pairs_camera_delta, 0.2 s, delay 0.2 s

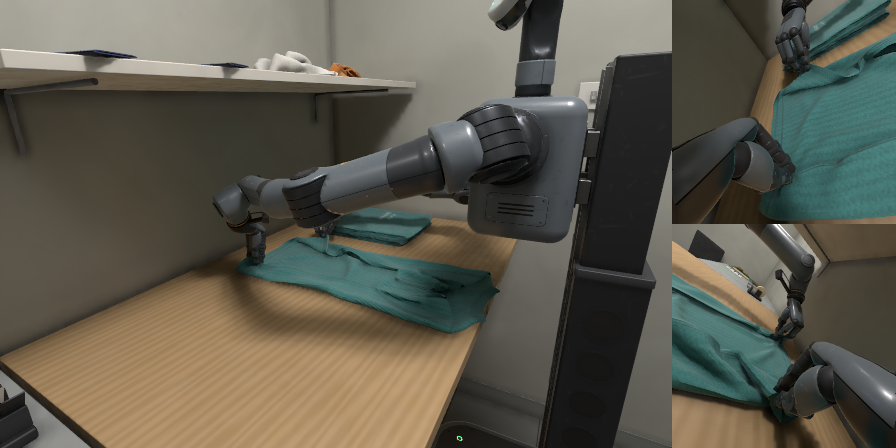R -39 31 1238, -25 96 11, -80 -14 -59, 0, tips 15 40 124, 24 51 125, 6 51 124, -13 48 121. L -223 102 1073, 4 96 29, -14 29 -95, 0, tips 14 -41 124, 24 -48 124, 6 -54 126, -13 -48 121. Base. Camera 1251, -3 -95 -31

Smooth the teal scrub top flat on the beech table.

R: position x=-7 y=-15 z=-5 rotation rx=+0.2 ry=+0.1 rz=-0.3 thumb thumb_x=+8 thumb_y=+42 thumb_z=-24 index index_x=-2 index_y=-26 index_z=-13 middle middle_x=+0 middle_y=-12 middle_z=-7 ring ring_x=+0 ring_y=+0 ring_z=+0 | L: position x=-2 y=-4 z=+10 rotation rx=-1.3 ry=+0.6 rz=+0.6 grip=+1 thumb thumb_x=+9 thumb_y=-41 thumb_z=-24 index index_x=-2 index_y=+23 index_z=-13 middle middle_x=+0 middle_y=+15 middle_z=-8 ring ring_x=-1 ring_y=-1 ring_z=+0 | base forward=+0 left=+0 turn_left=+0.0
